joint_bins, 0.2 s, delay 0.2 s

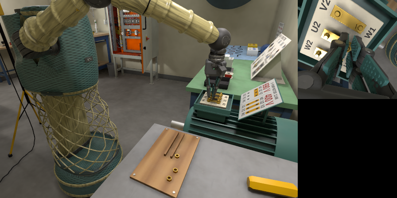R joints 115 6 44 68 133 65 119, 903 30 92, 0 0 -100, -98 -21 0, 8. Torso joints 580. Base. Camera 978 -737 420, -41 79 -44, 89 45 -3

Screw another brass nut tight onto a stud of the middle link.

129 127 127 129 129 128 134 44 128 128 128 128
